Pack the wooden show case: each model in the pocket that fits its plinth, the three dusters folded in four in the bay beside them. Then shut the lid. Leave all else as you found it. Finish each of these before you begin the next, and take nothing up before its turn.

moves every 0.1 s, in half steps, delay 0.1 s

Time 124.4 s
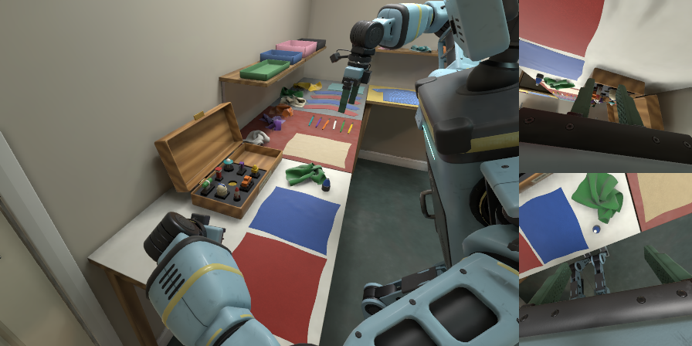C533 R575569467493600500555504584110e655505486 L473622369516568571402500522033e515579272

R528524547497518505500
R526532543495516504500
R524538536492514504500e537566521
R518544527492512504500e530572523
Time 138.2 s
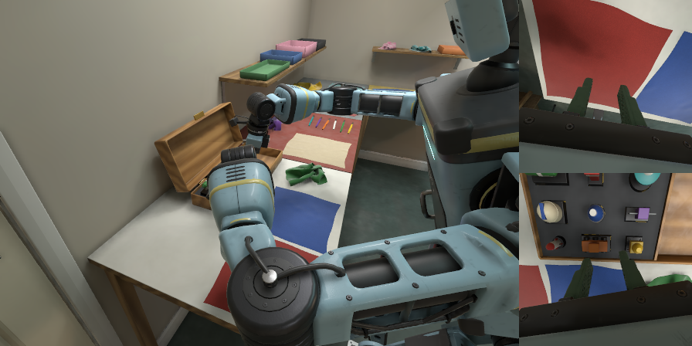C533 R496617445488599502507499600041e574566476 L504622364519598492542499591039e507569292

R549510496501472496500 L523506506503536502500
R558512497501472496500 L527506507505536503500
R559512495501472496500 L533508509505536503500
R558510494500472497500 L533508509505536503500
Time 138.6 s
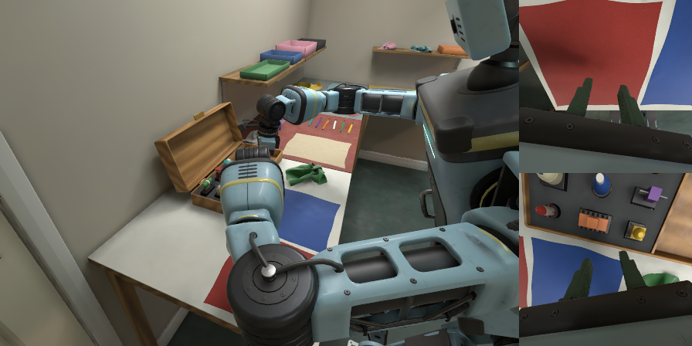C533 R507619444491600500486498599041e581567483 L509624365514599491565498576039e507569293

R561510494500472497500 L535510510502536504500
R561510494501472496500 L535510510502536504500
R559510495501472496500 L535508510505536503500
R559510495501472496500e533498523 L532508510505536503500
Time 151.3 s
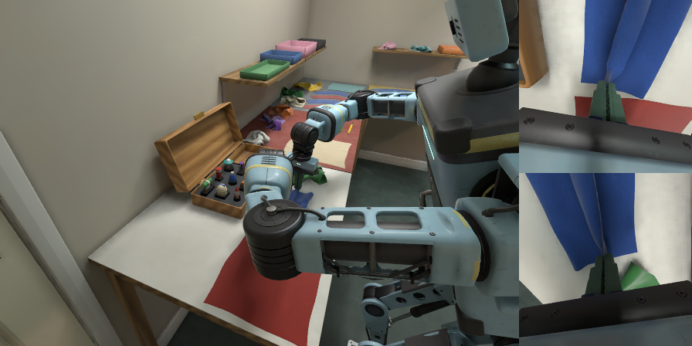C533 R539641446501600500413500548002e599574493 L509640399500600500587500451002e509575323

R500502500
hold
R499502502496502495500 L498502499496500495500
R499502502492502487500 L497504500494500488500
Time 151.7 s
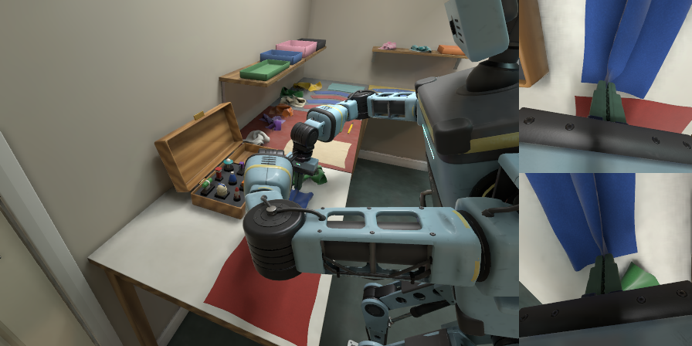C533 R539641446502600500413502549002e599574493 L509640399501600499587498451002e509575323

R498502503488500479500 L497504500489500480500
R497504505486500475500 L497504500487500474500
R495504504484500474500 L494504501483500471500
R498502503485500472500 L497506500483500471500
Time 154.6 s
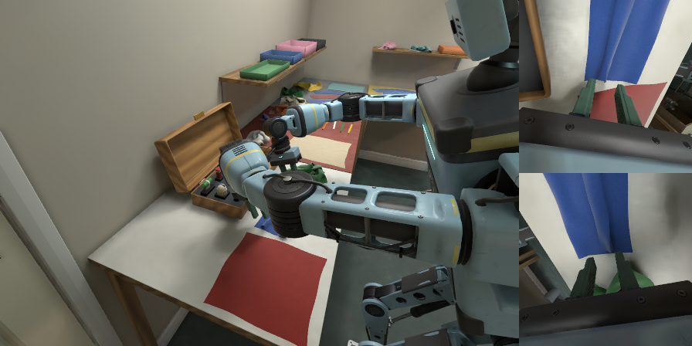C533 R533635450536591479421542545030e586573485 L503635401537591480579458456030e518573345

R494490505
L499498502
hold
hold
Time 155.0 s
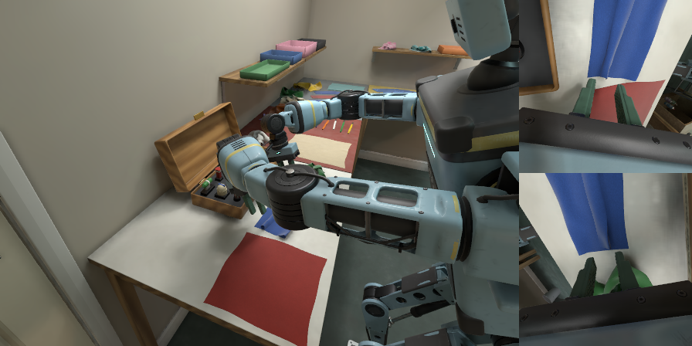C533 R532634450537591479421542545030e586573485 L502633402537591480579458456030e518572346

R503504492503500507496 L507504500504500505495
R504508483507500515486 L516508501510500514486e473500452
R509512472510500524500 L526512498515500520500
R511512466511500530492 L533512499519500525493
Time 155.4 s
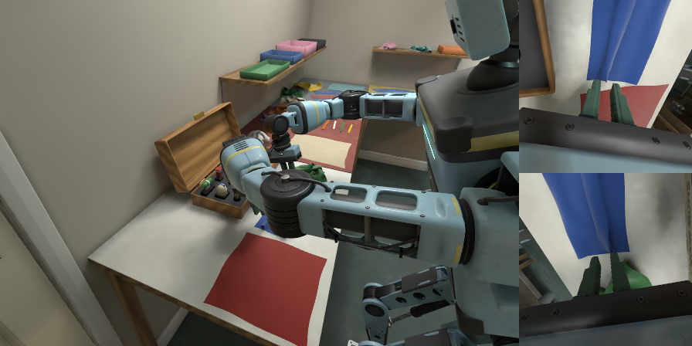C533 R533635447527595483417532546016e589573488 L505635402528595485583468454016e514572337

R512514465511500532500 L537514499522498528500
R511514466511500532494 L536514501522498528492
R508514471510500531500 L530514502522500525500
R507516476509502526500 L526516501518500520500
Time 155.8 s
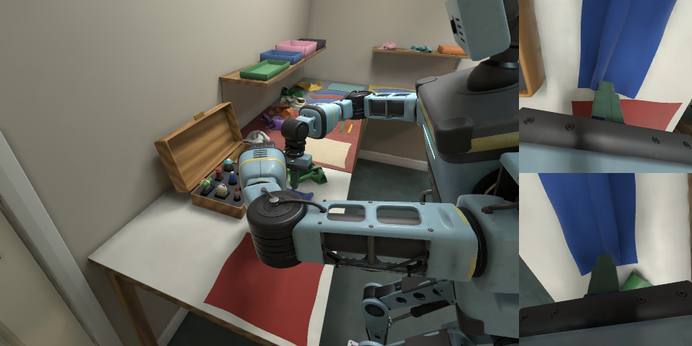C533 R535638440503600492412507548000e595574491 L513638402508600501587493451000e510574325

R510524478504502515500 L524524500509500511500
R511530481501500506500e500510497 L521530498
R506528487 L516528499
R503522492 L508522499500500500500
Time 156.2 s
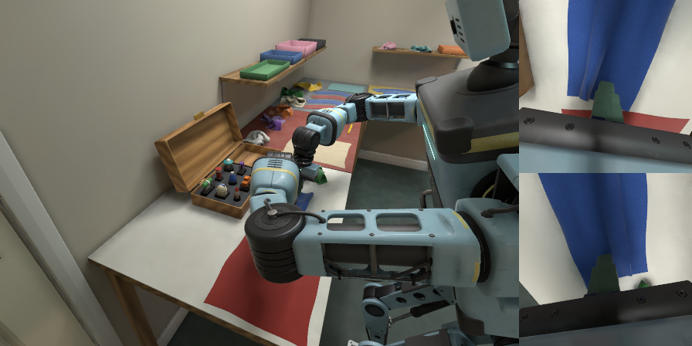C533 R537644436496600494412500548000e596577491 L518644402504600505587500451000e510577323

R502512497 L503510500
hold
L500500500
hold
L500502500
R502502501 L500506500
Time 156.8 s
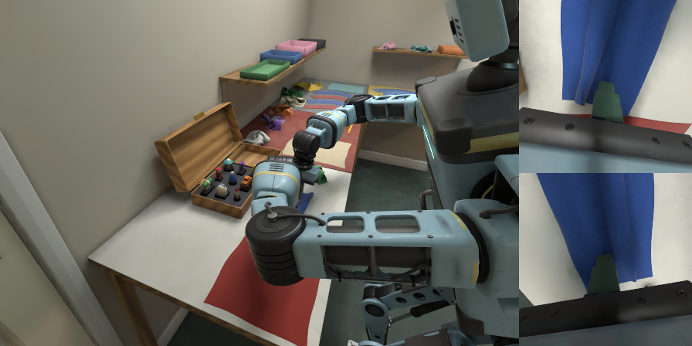C533 R537645436497600494412500548000e596578491 L518645402503600506587500451000e510578323

R500506503 L499508502501498498500
R495506504501502498500 L496506502
R490502503 L492502504
R489500505 L489500505
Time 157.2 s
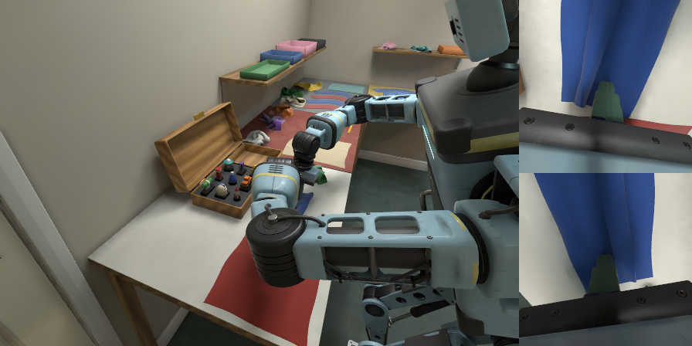C533 R537646436497600494413500549000e596578490 L517646402504600506588499452000e511579323

R491500506 L488500506
R491500506 L490498508
R489500505 L491498506
R488500506 L489500505e499492504
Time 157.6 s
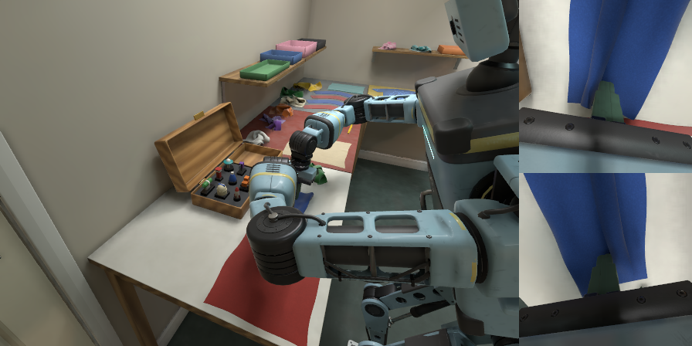C533 R535646438497600494413501549000e595578490 L515646403504600506588499452000e511579324

R488498506 L489500505
R489500505 L491500506
R491500506 L491502506
R491500506 L489500505
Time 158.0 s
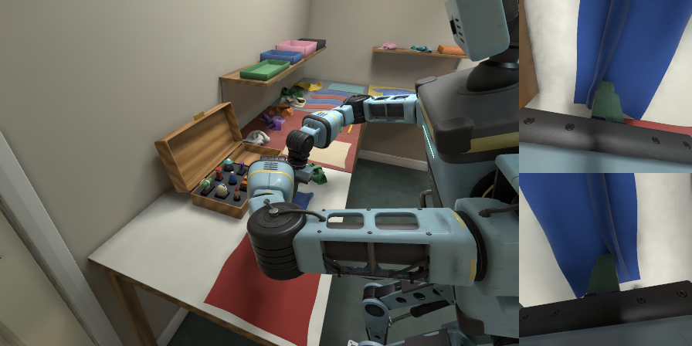C533 R532646439497600494413501549000e594578489 L513646404504600506588500452000e511578325

R490500508 L489500505
R489502505 L491500506
R489500505 L491500506
R491500506 L488500506
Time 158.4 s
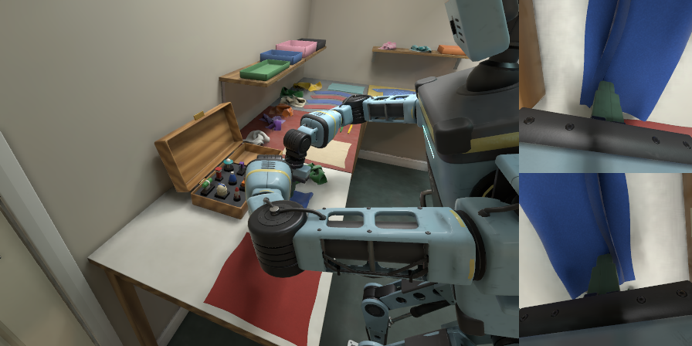C533 R530646440497600494413501549000e593578489 L511646406504600506588499452000e511578327

R490500508 L488500506
R489500505 L491500506
R489500505 L489500505
R489500505 L489500505
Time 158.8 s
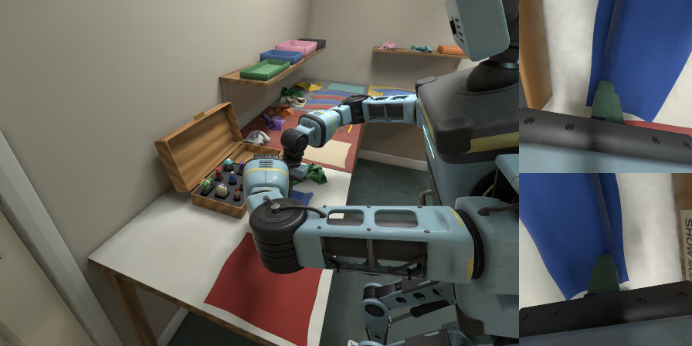C533 R528646441497600494413501549000e592578488 L509646407504600506588499452000e512578328

R491500506 L491500506
R491500506 L491500506
R490500508 L491500506
R488500506 L489500505
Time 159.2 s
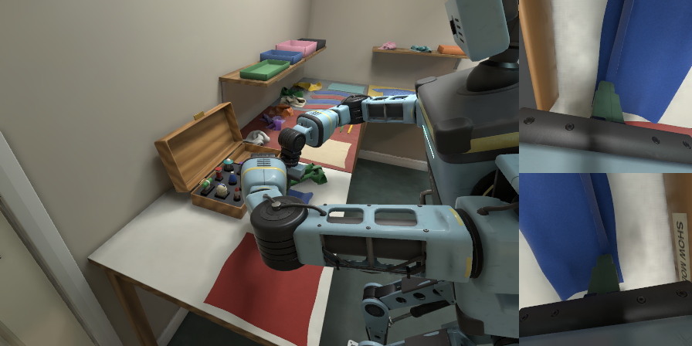C533 R526646442497600494413501549000e591578488 L506646408504600506588500452000e512578329

R489500505 L489500505
R489500505 L489500505
R488498506 L491500506
R489498505 L490498508
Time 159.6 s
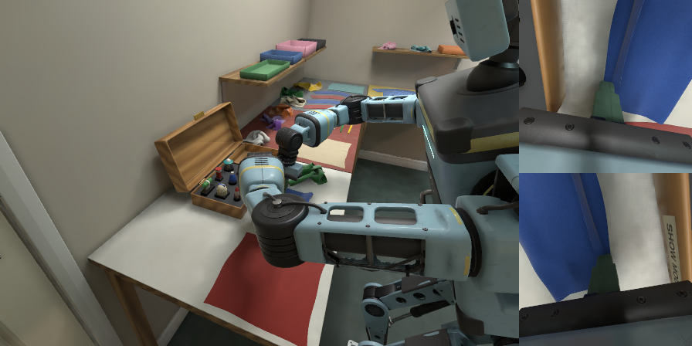C533 R524646444497600494413501549000e590578487 L504646409504600506588500452000e513578331

R491498506 L490498508
R491500506 L491498506
R490498508 L489498505
R489498505 L489498505
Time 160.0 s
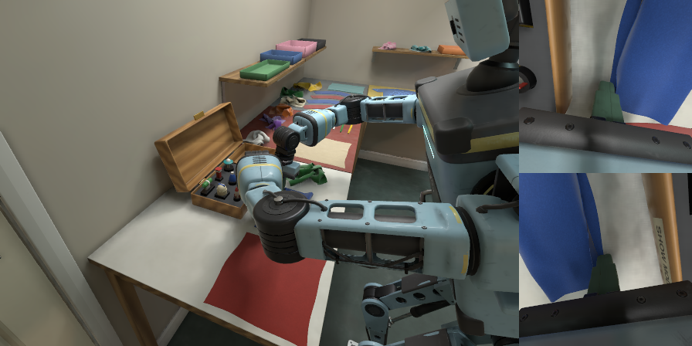C533 R522646445497600494413501549000e589577486 L502646410504600506588499452000e513577333

R492498504
hold
R500500500 L499500502
hold
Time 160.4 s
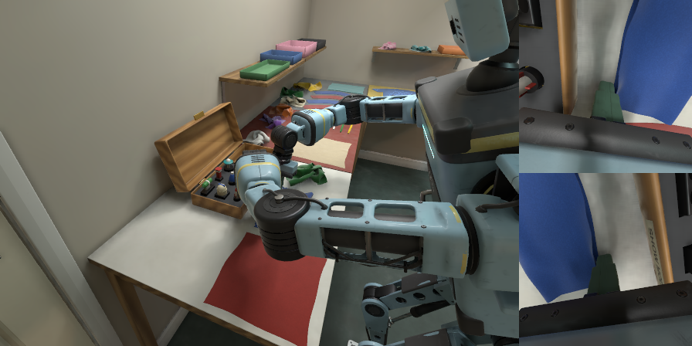C533 R520645446497600494413501549000e589577486 L501646411504600506588500452000e513577333

hold
R499484502502500501510 L497480500500500500510
R499468502502500501508 L497460498500500500508
R503460502500504500500e503476510 L500448483e483468476
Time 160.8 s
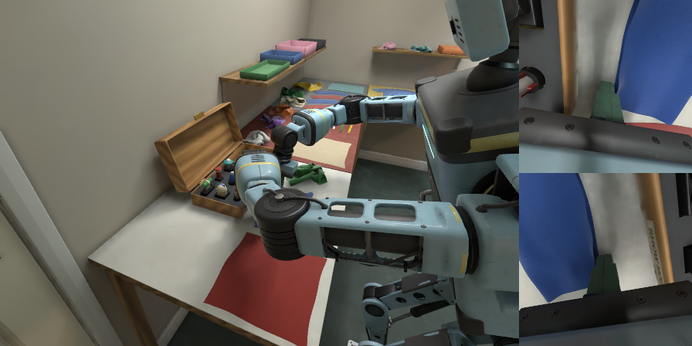C533 R520643446497600495413500549010e589576487 L500643411504600506588500452008e513575333

R512464501498510499504 L502450465500500500503
R512472501500520500500 L503462453499498502500
R511486498501532498503 L507478449497496500504
R510494500501536498500 L509484438497496500500
